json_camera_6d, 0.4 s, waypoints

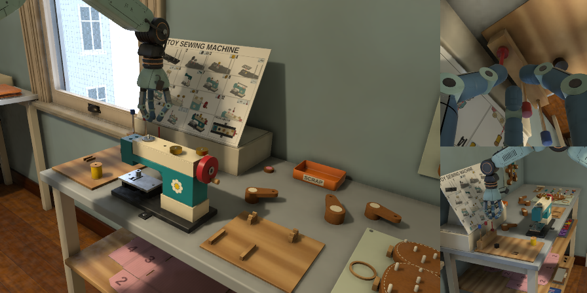R -203 -92 1044, -5 93 36, -99 -10 10, 15, tips 0 -16 147, 13 8 146, -13 8 146. Base. Camera 435, 5 -93 -37
{"arm": {"position": [-0.203, -0.092, 1.044], "rotation": [-0.132, 0.354, -0.926, -0.990, -0.096, 0.104], "gripper": 0.015, "thumb": [0.000, -0.016, 0.147], "index": [0.013, 0.008, 0.146], "middle": [-0.013, 0.008, 0.146]}, "base": [0.000, 0.000, 0.000]}

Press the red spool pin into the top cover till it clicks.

{"arm": {"position": [-0.192, -0.078, 1.059], "rotation": [-0.106, 0.356, -0.928, -0.993, -0.086, 0.080], "gripper": 0.015, "thumb": [0.000, -0.016, 0.147], "index": [0.014, 0.008, 0.146], "middle": [-0.014, 0.008, 0.146]}, "base": [0.000, 0.000, 0.000]}
